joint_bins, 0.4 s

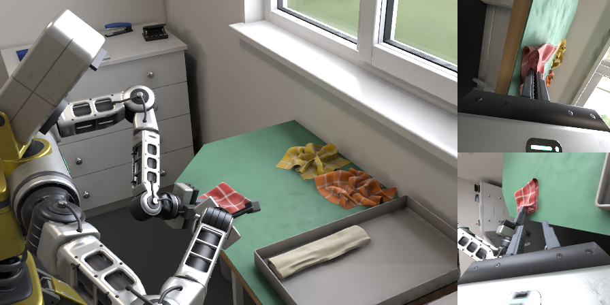R joints 67 75 -76 127 -80 34 31, 409 -139 100, 35 74 -57, 31 -67 -67, 35. L joints 93 1 -125 112 30 -102 47, 452 28 22, 88 20 -43, 42 10 90, 4. Torso joints 298. Base. Camera 20 -1078 875, 35 79 -50, 90 -44 -5

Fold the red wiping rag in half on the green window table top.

128 128 128 128 128 128 128 80 132 129 129 130 132 130 127 45 129 128 128 128
